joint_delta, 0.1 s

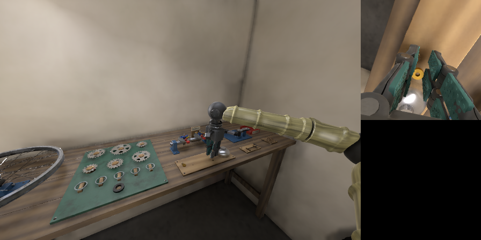R joints 120 61 76 113 108 95 -60, 645 -305 57, 1 1 -100, 93 37 1, 17. Torso joints 397. Base. Head -12 19. Camera 141 -21 437, 92 -20 -33, -21 -98 0

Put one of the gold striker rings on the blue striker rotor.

R502456518457517513520494 B500500500 E501500
